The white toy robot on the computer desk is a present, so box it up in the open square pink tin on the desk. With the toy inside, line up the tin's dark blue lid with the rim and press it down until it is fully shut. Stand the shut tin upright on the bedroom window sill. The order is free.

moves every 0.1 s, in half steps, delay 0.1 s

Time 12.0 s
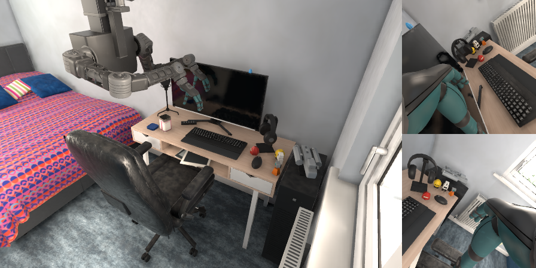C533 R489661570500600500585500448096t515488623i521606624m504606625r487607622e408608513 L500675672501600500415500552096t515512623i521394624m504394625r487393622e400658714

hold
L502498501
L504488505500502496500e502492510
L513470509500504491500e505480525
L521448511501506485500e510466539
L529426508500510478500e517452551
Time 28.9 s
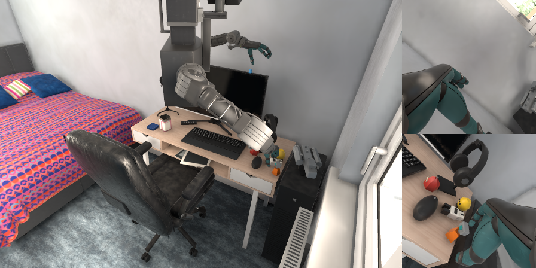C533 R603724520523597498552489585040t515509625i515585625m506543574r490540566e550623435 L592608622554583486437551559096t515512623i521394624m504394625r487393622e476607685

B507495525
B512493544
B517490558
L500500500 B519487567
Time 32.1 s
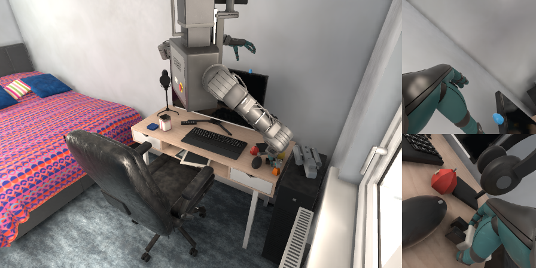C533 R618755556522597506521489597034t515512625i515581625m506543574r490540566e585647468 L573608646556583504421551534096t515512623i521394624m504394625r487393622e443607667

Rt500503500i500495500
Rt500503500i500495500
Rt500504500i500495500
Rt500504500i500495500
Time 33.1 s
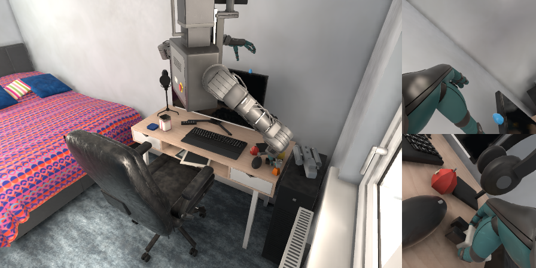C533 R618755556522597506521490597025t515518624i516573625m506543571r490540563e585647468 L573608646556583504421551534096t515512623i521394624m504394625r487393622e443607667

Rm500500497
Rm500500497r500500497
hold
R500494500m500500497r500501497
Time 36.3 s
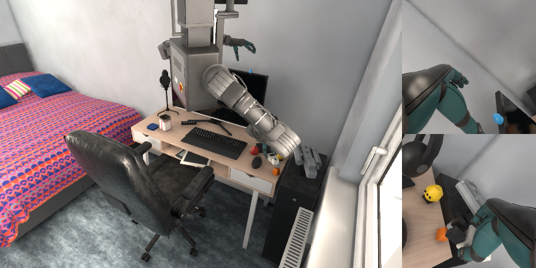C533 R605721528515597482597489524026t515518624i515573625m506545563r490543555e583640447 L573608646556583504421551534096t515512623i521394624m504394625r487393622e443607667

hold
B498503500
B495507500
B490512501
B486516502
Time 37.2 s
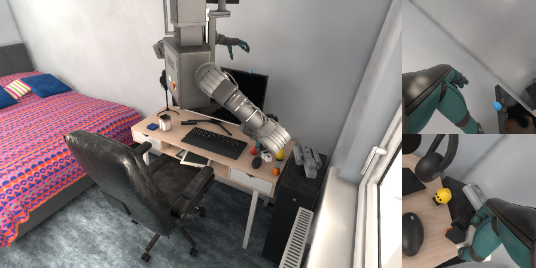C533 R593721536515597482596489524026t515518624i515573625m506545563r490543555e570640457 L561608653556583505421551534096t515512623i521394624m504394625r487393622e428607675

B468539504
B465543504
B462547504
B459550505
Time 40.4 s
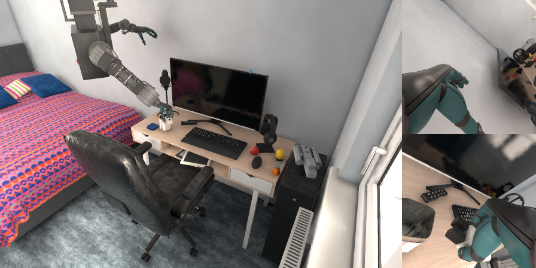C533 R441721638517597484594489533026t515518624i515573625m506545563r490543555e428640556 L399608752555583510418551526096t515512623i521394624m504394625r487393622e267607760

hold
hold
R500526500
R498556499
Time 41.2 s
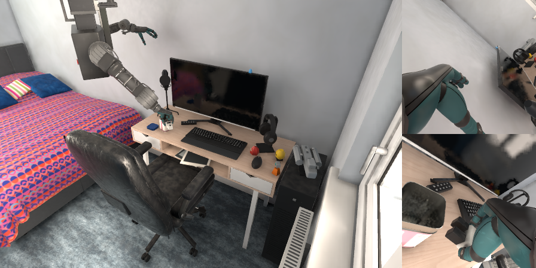C533 R441737638517597484594489532026t515518624i515573625m506545563r490543555e425647561 L399608752555583510418551526096t515512623i521394624m504394625r487393622e267607760

R498558499
R500548500
R502536501
R500532500
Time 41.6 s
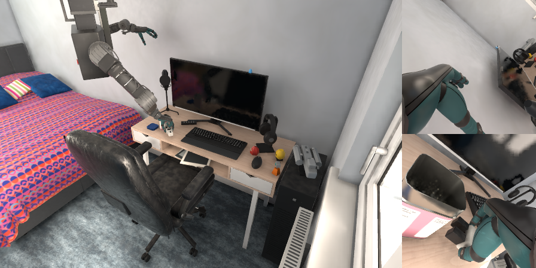C533 R441748638517597484594489532026t515518624i515573625m506545563r490543555e422650564 L399608752555583510418551526096t515512623i521394624m504394625r487393622e267607760

R498520499
hold
hold
hold
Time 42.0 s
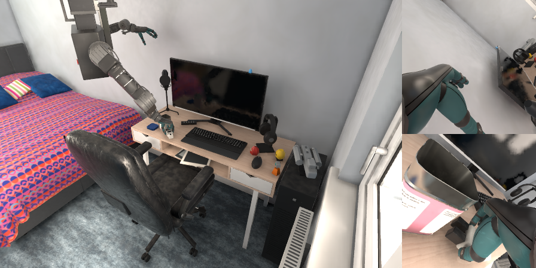C533 R441752638517597484594489533026t515518624i515573625m506545563r490543555e421652566 L399608752555583510418551526096t515512623i521394624m504394625r487393622e267607760

hold
R502502501
R502506501
R499510502
R500510500
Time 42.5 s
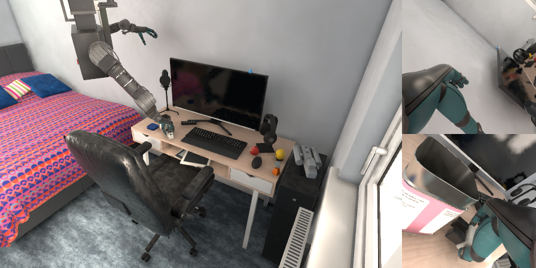C533 R441753638517597484594489532026t515518624i515573625m506545563r490543555e421652566 L399608752555583510418551526096t515512623i521394624m504394625r487393622e267607760

R500510500
R500510500
R499510502
R499508502
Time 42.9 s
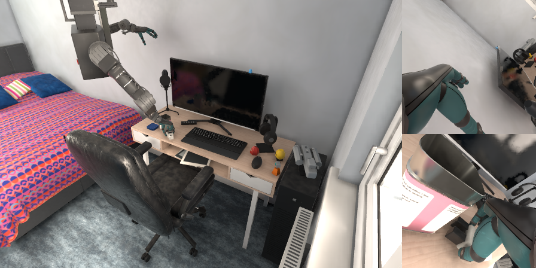C533 R441755638517597484594489532026t514518624i515573625m506545563r490543555e420653567 L399608752555583510418551526096t515512623i521394624m504394625r487393622e267607760

R498498499
R499498497t504526494
hold
hold
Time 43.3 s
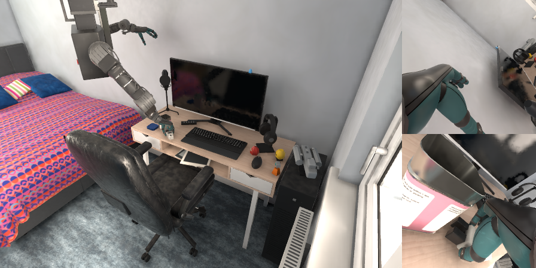C533 R441755638517597484594489532026t514518624i515573625m506545563r490543555e420653567 L399608752555583510418551526096t515512623i521394624m504394625r487393622e267607760

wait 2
Rt502515497i502486497
Rt500501500i500499500
Rt500498500i500502500
Rt500496500i500504500
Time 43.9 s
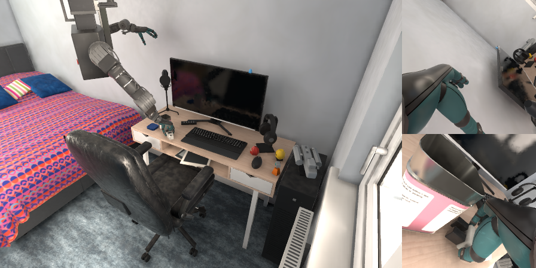C533 R441755638517597484594489533028t514516624i515575625m506545563r490543555e420653567 L399608752555583510418551526096t515512623i521394624m504394625r487393622e267607760

Rt500493500i500507500m500499502r500499502
Ri500507500m500499506r500498506
Rt501497500i500504500m500498507r500497506
Rt501500500m500500506r500498506
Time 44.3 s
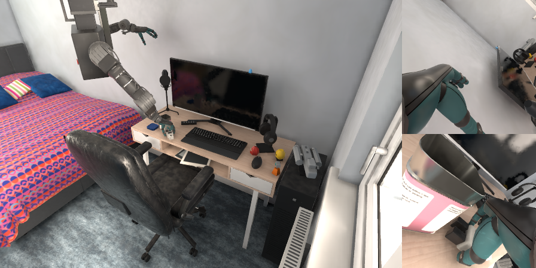C533 R441755638517597484594489532037t514510624i515582625m506543568r490541561e420653567 L399608752555583510418551526096t515512623i521394624m504394625r487393622e267607760

Rm500500505r500499505
Rt500501500m500501504
hold
Rr500500501
hold
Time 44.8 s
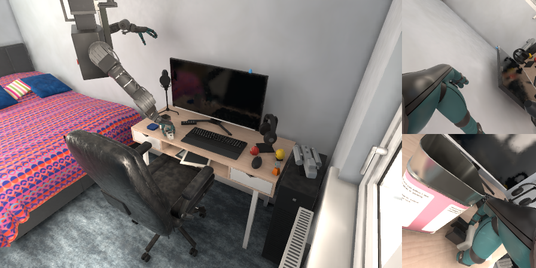C533 R441755638517597484594489532037t515511624i515582625m506544574r490540566e420653567 L399608752555583510418551526096t515512623i521394624m504394625r487393622e267607760

Re493506496
R499500502e478516486
Re463524479
Re458528476
Re455528477
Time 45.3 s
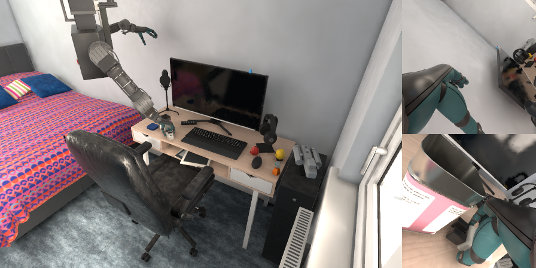C533 R441755638517597484594489532037t515511624i515582625m506544574r490540566e414657563 L399608752555583510418551526096t515512623i521394624m504394625r487393622e267607760

Re454526481
Re452524484
Re451524486
R501494498505500503500e462516478
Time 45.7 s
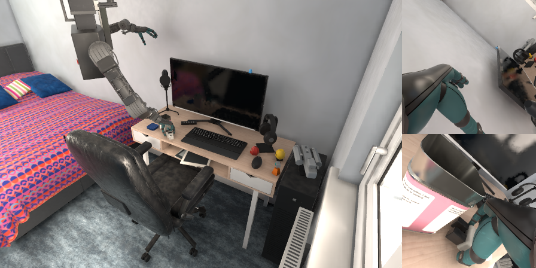C533 R441755638517597483594490532037t515511624i515582625m506544574r490540566e404663560 L399608752555583510418551526096t515512623i521394624m504394625r487393622e267607760

R504482493515500505500
R508472484522500509500
R508470479528500512500
R506478479531498514500
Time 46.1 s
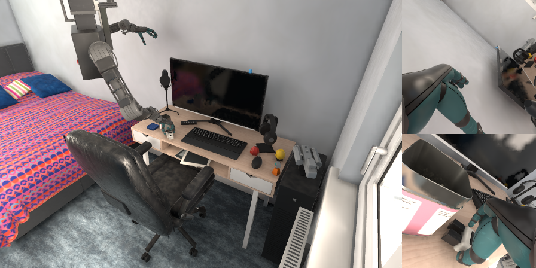C533 R441752637513599492594490532037t515511624i515582625m506544574r490540566e402661553 L399608752555583510418551526096t515512623i521394624m504394625r487393622e267607760

R506490479534498513500
R509498478535498515500
R509500478535498515500
R510500476535500515500
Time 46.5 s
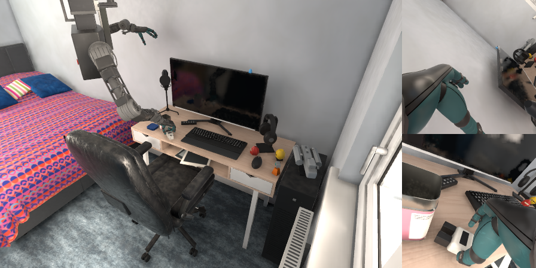C533 R443749633502598518595493531037t515511624i515582625m506544574r490540566e402654540 L399608752555583510418551526096t515512623i521394624m504394625r487393622e267607760

R507502477535500515500
R508502479536498514500e485486472
R511502479536498514500
R509502478535498515500
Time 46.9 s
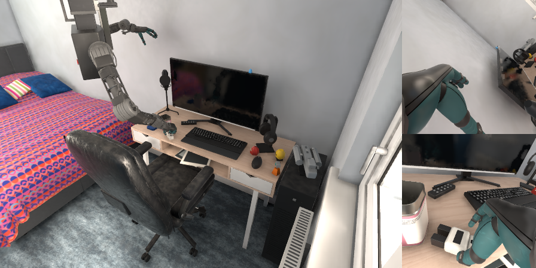C533 R444749629492591541595495530037t515511624i515582625m506544574r490540566e399651535 L399608752555583510418551526096t515512623i521394624m504394625r487393622e267607760

R507504477535498515500
R508506479536498514500
R507510481533498515500
R505514485529500513500
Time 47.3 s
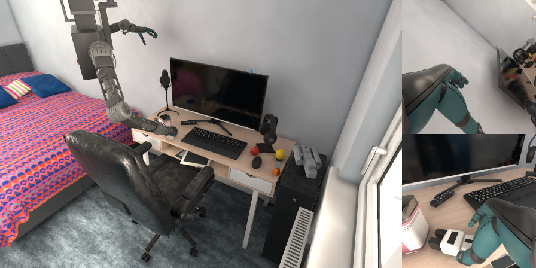C533 R445749625482577561595498531037t515511624i515582625m506544574r490540566e388657535 L399608752555583510418551526096t515512623i521394624m504394625r487393622e267607760

R505518491524500510500
R500524496519500507500
R502524501515500505500
R502518501512500504500
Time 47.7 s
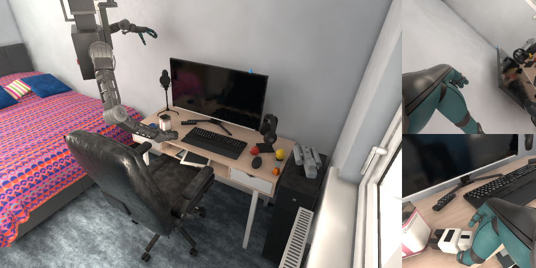C533 R446753624476565573595500531037t515511624i515582625m506544574r490540566e384663542 L399608752555583510418551526096t515512623i521394624m504394625r487393622e267607760

hold
hold
hold
hold
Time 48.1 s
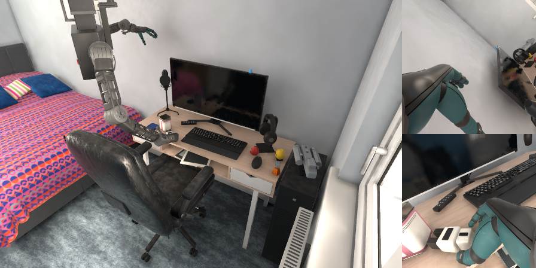C533 R446755624475561575595500531037t515511624i515582625m506544574r490540566e384664543 L399608752555583510418551526096t515512623i521394624m504394625r487393622e267607760

Rt500505500i500495500
hold
Ri500495500
Rt500504500i500495500
Rt500504500
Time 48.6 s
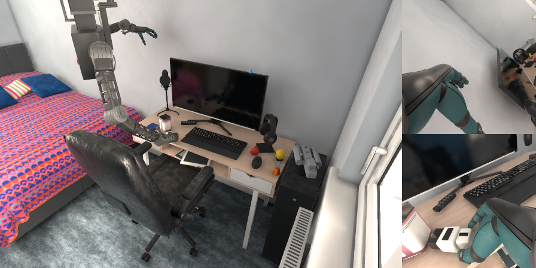C533 R446755624475561575595500531029t515516624i515577625m506544574r490540566e384664543 L399608752555583510418551526096t515512623i521394624m504394625r487393622e267607760

Rt500504500i500496500
Rt500504500i500496500
Rt500504500i500496500
Rt500504500i500496500
Rt500504500i500496500
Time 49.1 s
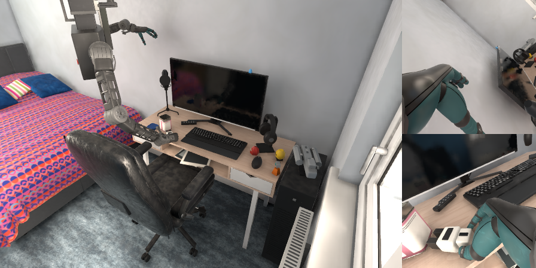C533 R445755624475561575595500531020t515522624i516570625m506544574r490540566e384664543 L399608752555583510418551526096t515512623i521394624m504394625r487393622e267607760

Rt500504500
Rt500504499i500496499
Rt501514497i501487497m500500498r500500498
Rt502522493i503478493m500500497r500500497
Rt502524493i503476492m500500497r500500497
Rt502525492i503475491m500500497r500500497
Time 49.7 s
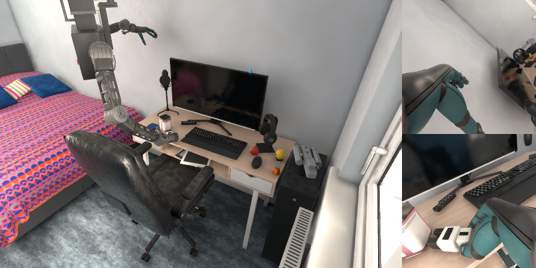C533 R446755624475562575595500531016t515525624i516568625m506544571r490540563e384664543 L399608752555583510418551526096t515512623i521394624m504394625r487393622e267607760

Rm500500497r500500497
Rm500500497r500500497
Rm500500497r500500497
R501484498497498496500
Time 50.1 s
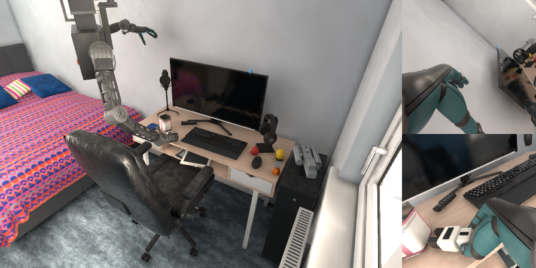C533 R446755624475561575595500531016t515525624i515568625m506544568r490540560e384664543 L399608752555583510418551526096t515512623i521394624m504394625r487393622e267607760

R502454496493494492500m500500497r500501498
R503434495488488485500
R502432496484484478500
R499440502483482476500m500501498r500501498
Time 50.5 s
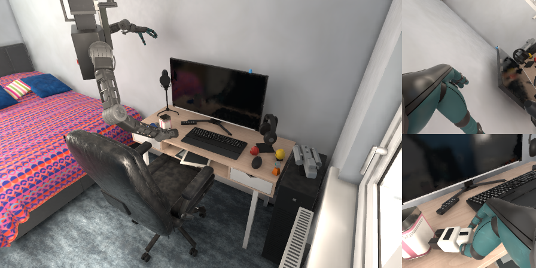C533 R446744623477570568592493538016t515525624i515568625m506544564r490541558e386656533 L399608752555583510418551526096t515512623i521394624m504394625r487393622e267607760

R497444501482482473500
R500446500482480473500
R499448502482480473500r500501499
R499448502482480473500
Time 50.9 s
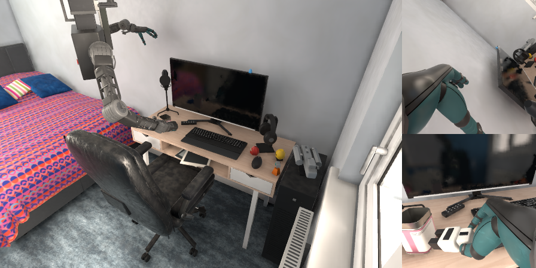C533 R446735623482580557585484550016t515525624i515568625m506545563r490542556e390649527 L399608752555583510418551526096t515512623i521394624m504394625r487393622e267607760

R498448504481480472500
R496450503481480472500
R497452505482482473500
R495454506481482475500e561430495
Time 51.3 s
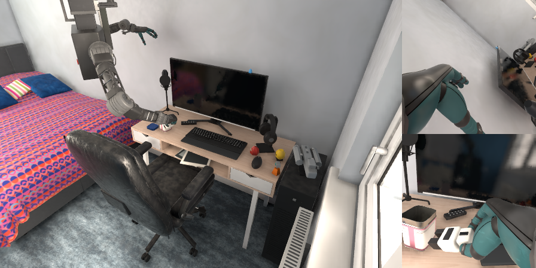C533 R446725623492590543573475564016t515525624i515568625m506545563r490543555e400636522 L399608752555583510418551526096t515512623i521394624m504394625r487393622e267607760

R493454510481482475500
R494456512481480472500
R487462516480480474500
R487462520480480474500
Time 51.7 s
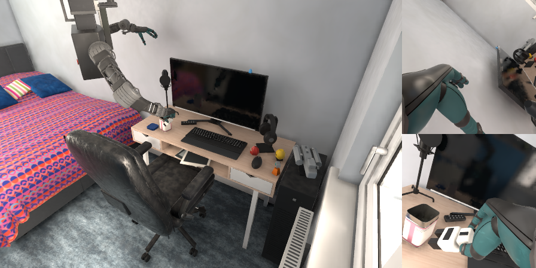C533 R445715625507595529557472577016t515525624i515568625m506545563r490543555e412622521 L399608752555583510418551526096t515512623i521394624m504394625r487393622e267607760

R489462521480482474500
R486462522480480474500
R486462522481480472500t501524492
R486464524482480473500
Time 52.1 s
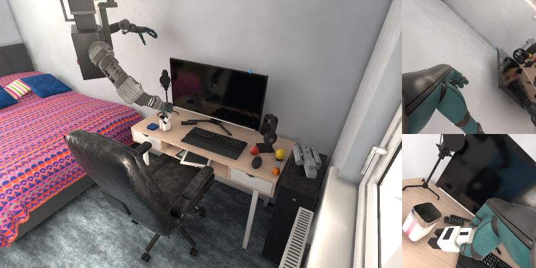C533 R443707629522596517540475588016t515525624i515568625m506545563r490543555e416618523 L399608752555583510418551526096t515512623i521394624m504394625r487393622e267607760

R484466528481482475500
R480470535480482474500
R476474546481480472500e531514536
R467484560481480472500e540526554
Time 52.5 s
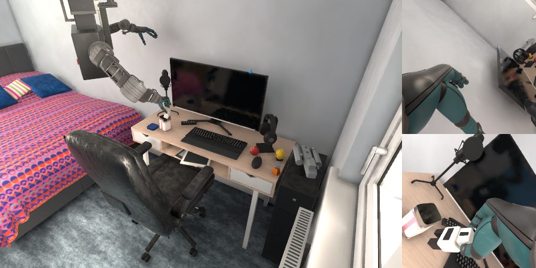C533 R440701636538592509524481595016t514525624i515568625m506545563r490543555e421619527 L399608752555583510418551526096t515512623i521394624m504394625r487393622e267607760

R462492575481482472500
R456496586481482475500
R456500587481482475500
R464500576484484478500
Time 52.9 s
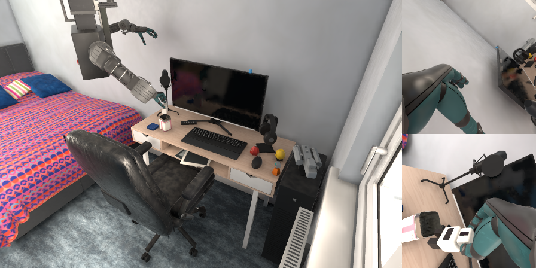C533 R432699652554584503509491599016t514525624i515568625m506545563r490543555e429629544 L399608752555583510418551526096t515512623i521394624m504394625r487393622e267607760

R470502559488488483500
R481500537492494489500e514518552
hold
R500500504501498498500
